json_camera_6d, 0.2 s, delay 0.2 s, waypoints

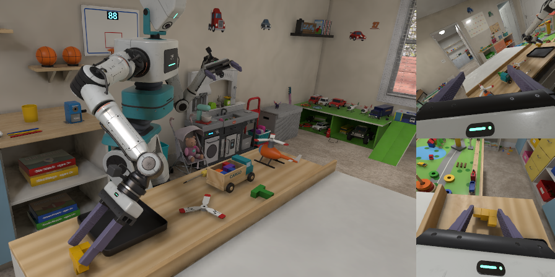R -306 267 728, -61 76 -23, -63 -30 71, 70. L 93 -322 1498, 31 44 -84, -92 35 -16, 128. Base. Camera 574, 6 -94 -34
{"right": {"position": [-0.306, 0.267, 0.728], "rotation": [-0.476, -0.579, -0.662, -0.633, -0.296, 0.715], "gripper": 0.070}, "left": {"position": [0.093, -0.322, 1.498], "rotation": [-0.228, -0.826, -0.516, -0.923, 0.352, -0.155], "gripper": 0.128}, "base": [0.000, 0.000, 0.000]}

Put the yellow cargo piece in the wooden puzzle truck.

{"right": {"position": [-0.305, 0.248, 0.721], "rotation": [-0.476, -0.579, -0.662, -0.634, -0.296, 0.715], "gripper": 0.060}, "left": {"position": [0.093, -0.322, 1.498], "rotation": [-0.228, -0.826, -0.516, -0.923, 0.352, -0.155], "gripper": 0.128}, "base": [0.000, 0.000, 0.000]}
